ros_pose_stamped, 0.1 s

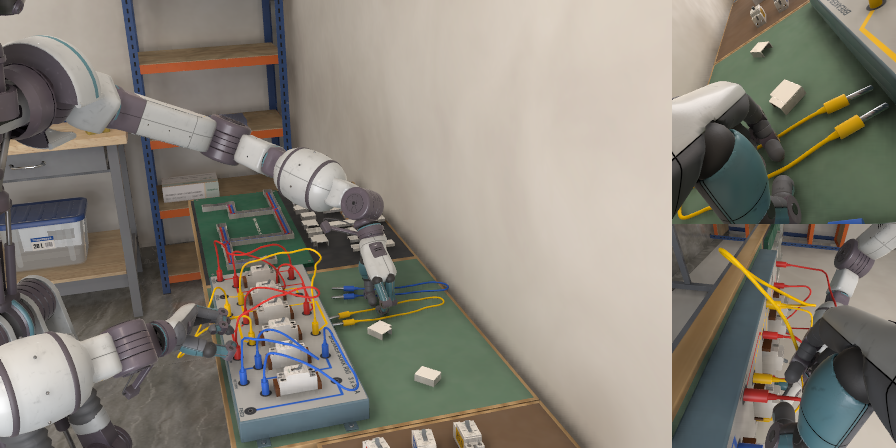R 485 -18 91, 76 48 -44, -44 87 20, 13, tips 24 35 134, 26 82 135, 9 54 93. L 708 308 0, 2 -3 -100, -60 80 -4, 8, tips 24 -38 133, 26 -79 135, 8 -54 93. Base. Camera 1005 -1167 843, -24 89 -38, 97 24 -4
right_pose: {position: {x: 0.4848, y: -0.0179, z: 0.0913}, orientation: {x: -0.145, y: 0.835, z: 0.205, w: 0.490}}
right_gripper: {position: 0.0131}
right_thumb: {thumb_x: 0.0243, thumb_y: 0.0348, thumb_z: 0.1336}
right_index: {index_x: 0.0257, index_y: 0.0823, index_z: 0.1353}
right_middle: {middle_x: 0.0088, middle_y: 0.0543, middle_z: 0.0929}
left_pose: {position: {x: 0.7078, y: 0.3078, z: 0.0001}, orientation: {x: -0.313, y: 0.949, z: -0.018, w: 0.004}}
left_gripper: {position: 0.0083}
left_thumb: {thumb_x: 0.0241, thumb_y: -0.0378, thumb_z: 0.1334}
left_index: {index_x: 0.0263, index_y: -0.0788, index_z: 0.1354}
left_middle: {middle_x: 0.0085, middle_y: -0.0543, middle_z: 0.0929}
base: {forward: 0.0000, left: 0.0000, turn_left: 0.000}

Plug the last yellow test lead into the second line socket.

right_pose: {position: {x: 0.4706, y: -0.0249, z: 0.1373}, orientation: {x: -0.146, y: 0.835, z: 0.207, w: 0.489}}
right_gripper: {position: 0.0120}
right_thumb: {thumb_x: 0.0240, thumb_y: 0.0349, thumb_z: 0.1337}
right_index: {index_x: 0.0259, index_y: 0.0805, index_z: 0.1359}
right_middle: {middle_x: 0.0088, middle_y: 0.0543, middle_z: 0.0931}
left_pose: {position: {x: 0.7071, y: 0.3075, z: -0.0014}, orientation: {x: -0.314, y: 0.949, z: -0.018, w: 0.004}}
left_thumb: {thumb_x: 0.0242, thumb_y: -0.0379, thumb_z: 0.1334}
left_index: {index_x: 0.0261, index_y: -0.0784, index_z: 0.1357}
left_middle: {middle_x: 0.0088, middle_y: -0.0542, middle_z: 0.0927}
base: {forward: 0.0002, left: 0.0000, turn_left: 0.000}
